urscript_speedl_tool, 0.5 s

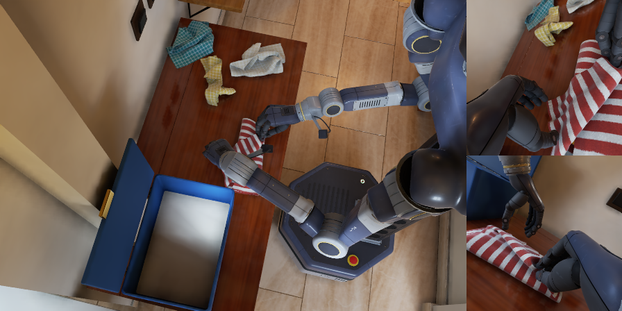R 115 1192 549, -50 84 -22, -86 -51 0, 0, tips 14 39 124, 21 50 126, 3 49 125, -13 47 121, -28 49 110. L -4 1193 463, 0 100 -1, 50 -1 -87, 52, tips 15 -13 124, 21 -80 125, 4 -80 125, -13 -81 121, -28 -83 110. Base. Camera 1233, 2 93 37, 100 -2 0

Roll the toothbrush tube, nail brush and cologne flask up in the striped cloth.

speedl(in_tool([0.000, 0.000, 0.000, 0.00, 0.00, 0.00]), a=5) # right
rq_move(255) # right
set_thumb([0.000, 0.000, 0.000]) # right
set_index([0.000, 0.000, 0.000]) # right
set_middle([0.000, 0.000, 0.000]) # right
set_ring([0.000, 0.000, 0.000]) # right
set_little([0.000, 0.000, 0.000]) # right
speedl(in_tool([0.007, -0.001, 0.007, 0.00, 0.02, 0.15]), a=5) # left
rq_move(116) # left
set_thumb([0.000, 0.000, 0.000]) # left
set_index([0.000, 0.000, 0.000]) # left
set_middle([0.000, 0.000, 0.000]) # left
set_ring([0.000, 0.000, 0.000]) # left
set_little([0.000, 0.000, 0.000]) # left
set_base([0.000, 0.000, 0.000])
